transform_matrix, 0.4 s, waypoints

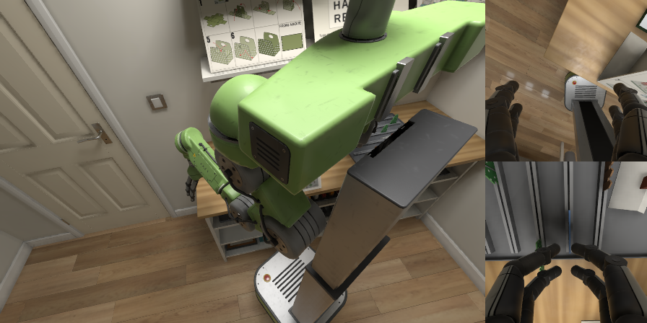R 251 -628 86, 1 0 -100, -89 46 0, 14, tips 19 -15 146, 18 15 147, -18 14 147, -18 -15 146. L 404 218 219, 0 0 -100, 0 -100 0, 126, tips 18 74 147, 18 -74 147, -18 -74 147, -18 74 147. Base. Camera -165 368 932, 59 -36 -73, -60 -79 -10
right matrix: -0.459 -0.888 0.006 0.251 -0.888 0.459 0.004 -0.628 -0.007 -0.003 -1.000 0.086; gripper: 0.014; thumb: 0.019 -0.015 0.146; index: 0.018 0.015 0.147; middle: -0.018 0.014 0.147; ring: -0.018 -0.015 0.146
left matrix: 1.000 0.000 -0.001 0.404 0.000 -1.000 0.002 0.218 -0.001 -0.002 -1.000 0.219; gripper: 0.126; thumb: 0.018 0.074 0.147; index: 0.018 -0.074 0.147; middle: -0.018 -0.074 0.147; ring: -0.018 0.074 0.147
base: 0.000 0.000 0.000

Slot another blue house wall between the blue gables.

right matrix: -0.461 -0.887 0.000 0.234 -0.887 0.461 0.003 -0.632 -0.003 0.002 -1.000 0.079; thumb: 0.019 -0.015 0.147; ring: -0.018 -0.015 0.147
left matrix: 1.000 -0.001 0.000 0.404 -0.001 -1.000 0.002 0.218 0.000 -0.002 -1.000 0.219
